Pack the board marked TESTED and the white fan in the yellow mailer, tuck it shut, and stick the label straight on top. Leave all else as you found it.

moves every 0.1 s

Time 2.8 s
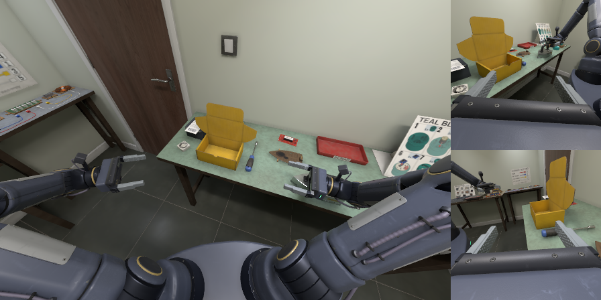C547 R559623332409507540541505591110e595549278 L426613331595512529529500404110e395552263

R500499499 L500499499
B502503496
B506512485
B513524471
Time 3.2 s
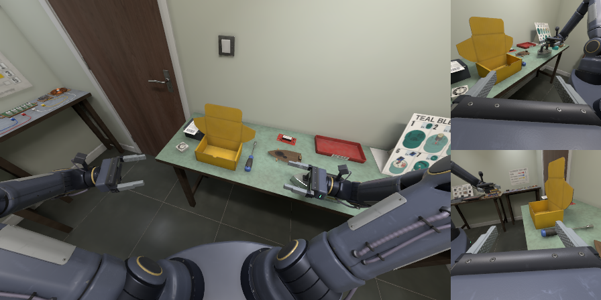C547 R558623333409507540541505591110e595549279 L426612331595512529529500404110e395551261

B519535457
B525544446
B529549439
B532554432
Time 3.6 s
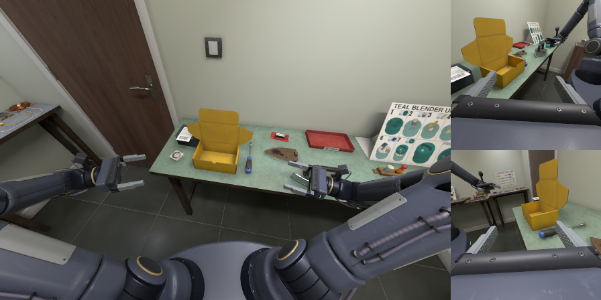C547 R559623333409507540541505591110e597549279 L426613331595512529529500404110e397551259

B532555430
B530552435
B528548439
B523540450
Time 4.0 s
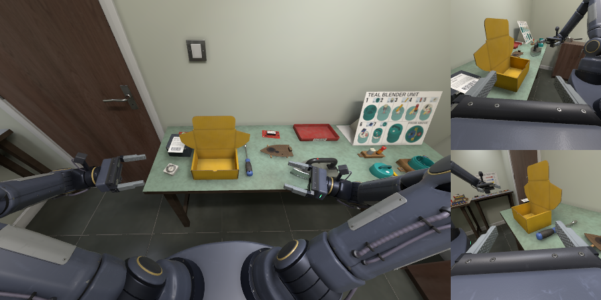C547 R559623332409507541541505591110e598549278 L426613331595512529529500404110e397551260

B517531461
R502500498 B511520475
hold
hold
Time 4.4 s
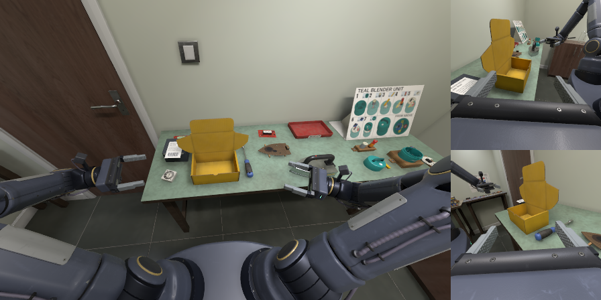C547 R559623332409507541541505591110e596549277 L427613331595512529529500404110e395551263

hold
hold
hold
hold
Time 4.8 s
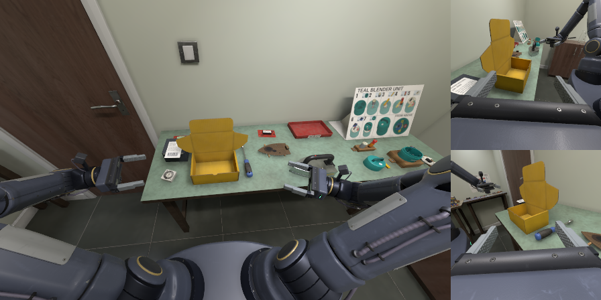C547 R559623332409507540541505591110e595549277 L426613331595512529529500404110e395551263

hold
R497506513504505495460 L500504516500492500465
R493512527507511490460 L500508534500484500500
R491514534508513488460 L499510541500482500500
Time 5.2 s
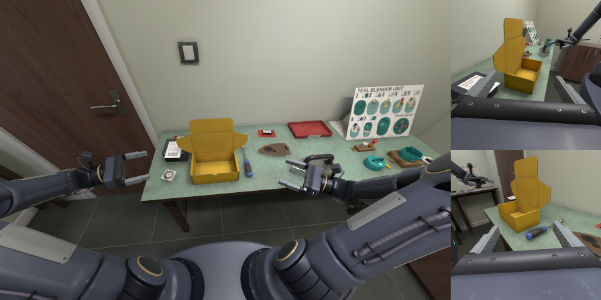C547 R557626340414512550550495587095e595549278 L426615340590512542542500409109e394552264

R492513535508513487460 L499511542500481501500
R492513535507512487472 L499511542500480501500
R492513535506512486500 L500510543500480501500
R491513537505513485500 L499510544499480501500
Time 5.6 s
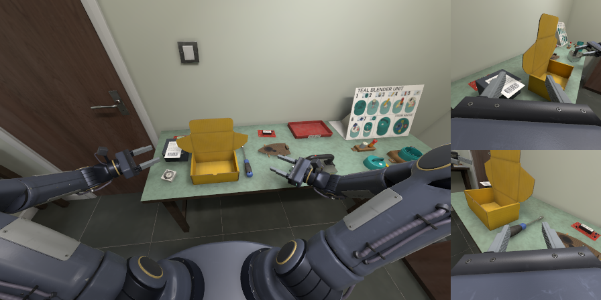C547 R553632356428522566561476575060e594549281 L426620359575513565565500424075e393554268

R491512538504512484500 L499511544498480502500
R492511537503511484500 L500511543497481502500
R492509539502511483500 L500511545497480503500
R492508539499511483500 L499510546496480503500
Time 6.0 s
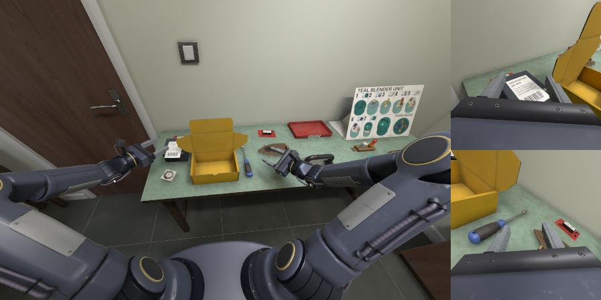C547 R550637372446535577565459564060e591550287 L426625378554518582584500445075e393557274

R492506539498510484500 L500510546495481503500
R492503537496509484500 L500510543493483504500
R492500537494508485500 L501510541490484504500
R493495536492506486500 L501509536488486504500
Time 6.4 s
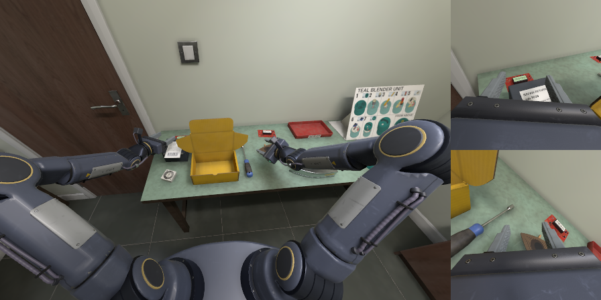C547 R546638388464550579562449560060e584549293 L426629396532530590594499466075e396560284

R495492533490505488500 L503509530486487504500
R496488528490504490500 L504509525485488504500
R497486521491502493500 L505508520485490504500
R499484515491501495500 L504508516484491504500
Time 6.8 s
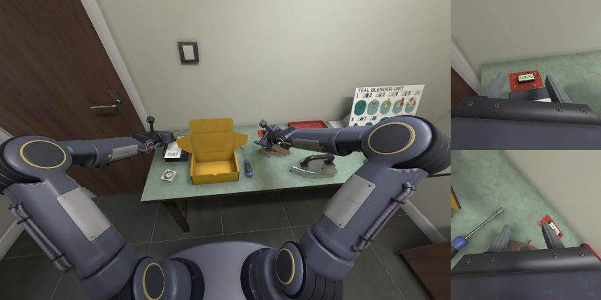C547 R544634399475565572558450565060e581549297 L428634406516551585598499482075e406558293

R501483512491500497500 L505508513483491503500
R499482508491498498500e513512506 L505508510483491503500
R497480506489495499500e510512508 L506508509483492502500
R493480502488491500500e511514510 L505508508483493502500
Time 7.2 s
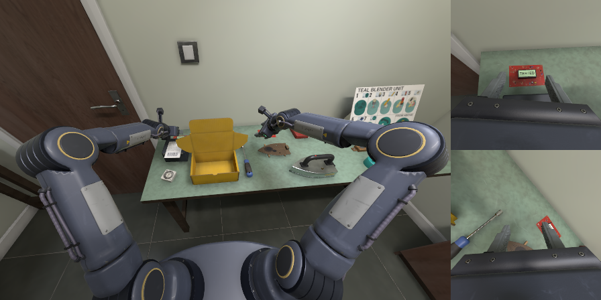C547 R543626403473576560553460575060e587554299 L430638411505571570600499494075e416558300

R492480497488488502500e515518512 L505509506482493501500
R491483491489486503500e517522512 L506508504483493501500e511517522
R491486488491485503500e516524512 L506507503484494500500
R494491491494490502500e510517509 L503505501489496500500
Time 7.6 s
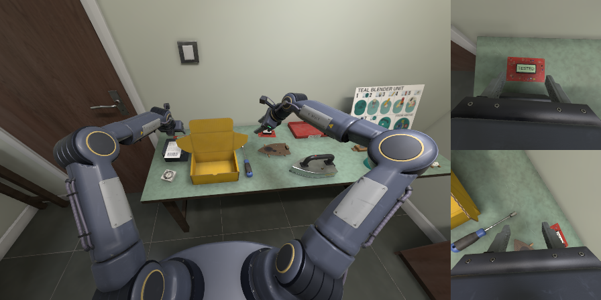C548 R540619400460582541538473589060e594562303 L432641413499586551600500503075e420564309

hold
hold
L499499499
hold
hold
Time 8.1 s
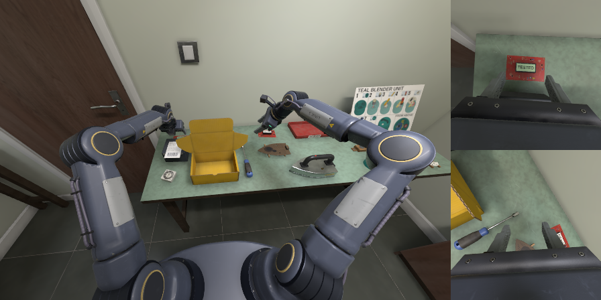C547 R540619399460582540537475589060e594564304 L432642413498587550600500504075e422566310

L500499498
hold
hold
hold
L499513507500499500500
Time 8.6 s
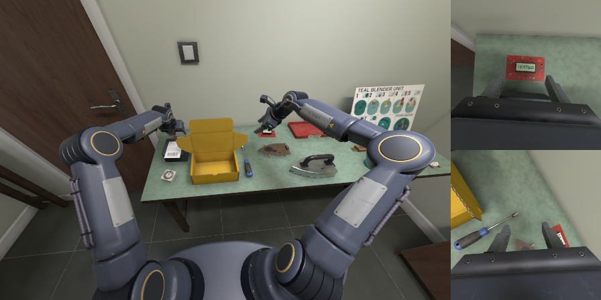C547 R540619399460582540537474589060e594564304 L432641413498587550600500504075e422565310

L499527515500498500500
L499534518500498500500e500531521
L499528516
L499521511
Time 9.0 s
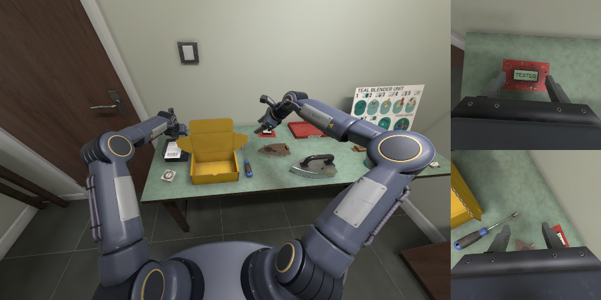C548 R540619399460582540537474589060e595564304 L432654420497587550600500506075e422576317

L499515508
L500508504
hold
hold
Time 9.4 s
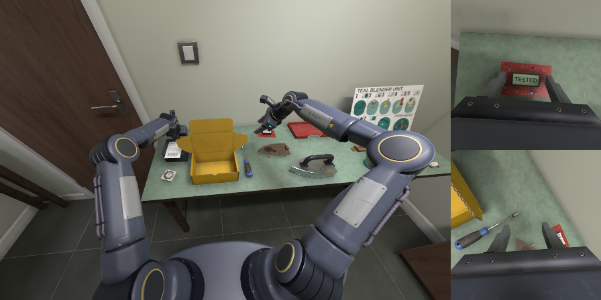C547 R540619400460582540537474589060e594564305 L432657422497587549600500506075e422580320

hold
L499505502501500500475
hold
hold
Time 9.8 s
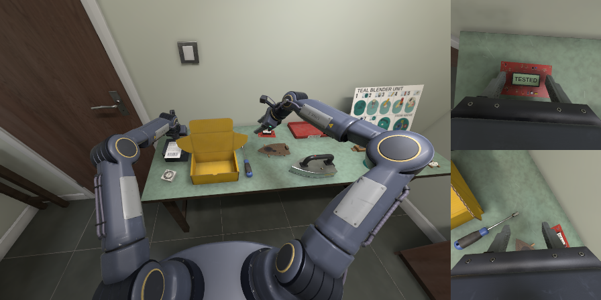C547 R540619400460582540537474589060e594564305 L432657422497587549600500506075e422580320

hold
hold
hold
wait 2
R499499498500499500500 L500502502
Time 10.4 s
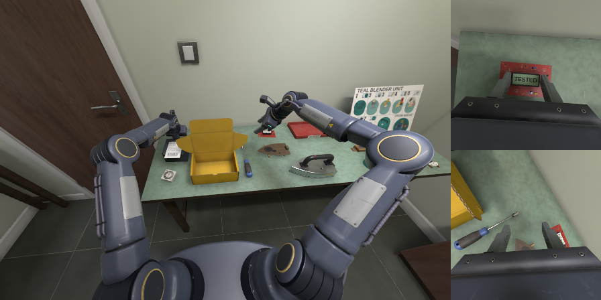C547 R540619400460582540537474589060e594564305 L432657422497587549600500506055e422580320

R496498493497495501500e505509503 L500489502
R494496487495490502500e509516507 L499472500
R494494483494487503500e508516508 L496455490501500501500
R493493481494486503500e505515510 L493449479499500501500
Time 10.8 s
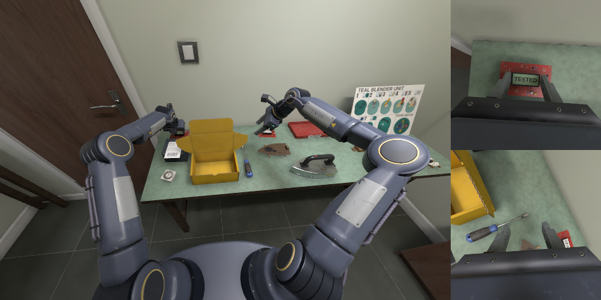C548 R537618394452583527524482596060e597568306 L431644420496587550600501506055e422574316

R492494482493487502500e503517512 L489452472498499501500
R491495483493487502500 L488456468498499501500
R491495483493487502500 L488462461497500501500
R490494482493486501500e495513514 L489469454497500500500
